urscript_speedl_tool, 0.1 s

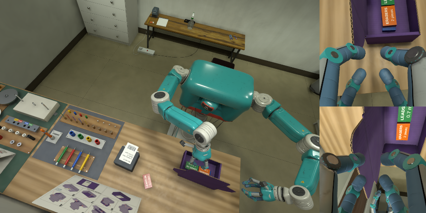R 252 767 171, 15 94 -31, 93 -3 37, 30, tips 0 -22 123, 22 0 123, 0 21 123, -22 0 123. L 506 868 71, -62 76 21, -21 -42 88, 31, tips 0 22 123, 22 0 123, 0 -22 123, -22 0 123. Base. Camera 1077, 7 85 52, 100 -8 0

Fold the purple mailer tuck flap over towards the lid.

speedl(in_tool([-0.008, -0.002, 0.010, -0.01, -0.01, -0.06]), a=5) # right
rq_move(192) # right
set_thumb([0.000, 0.000, 0.000]) # right
set_index([0.000, 0.000, 0.000]) # right
set_middle([0.000, 0.000, 0.000]) # right
set_ring([0.000, 0.000, 0.000]) # right
speedl(in_tool([0.023, -0.010, 0.007, -0.07, 0.07, 0.01]), a=5) # left
rq_move(191) # left
set_thumb([0.000, 0.000, 0.000]) # left
set_index([0.000, 0.000, 0.000]) # left
set_middle([0.000, 0.000, 0.000]) # left
set_ring([0.000, 0.000, 0.000]) # left
set_base([0.000, 0.000, 0.00])
